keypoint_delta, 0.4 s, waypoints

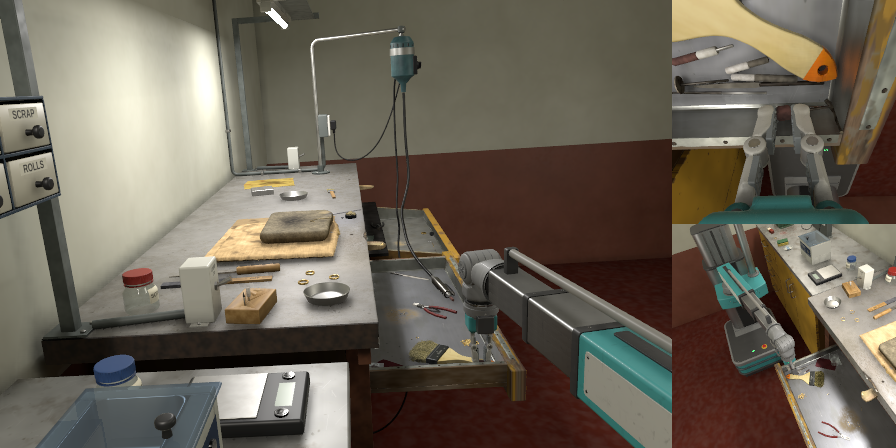R 264 564 1075, 0 100 0, 100 0 0, 10. Camera 605, -2 24 97, 100 6 0

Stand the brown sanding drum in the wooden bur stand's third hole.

R499499539505500500496500499
